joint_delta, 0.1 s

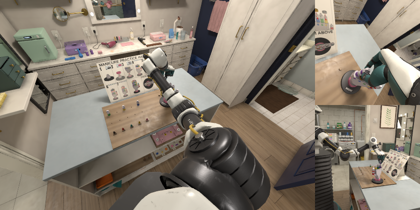R joints 35 40 78 0 -100 63, 470 -607 212, 0 0 -100, 13 -99 0, 4, tips 16 32 124, 16 58 125, 7 45 63, -11 42 56, -22 41 51. Torso joints 375. Base. Head -48 46. Camera 56 -65 677, 45 -51 -73, -74 -67 1

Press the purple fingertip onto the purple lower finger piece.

R492501500503509504496t503527489i505473487m500500500r500500500l501499500 B500500500 E501500
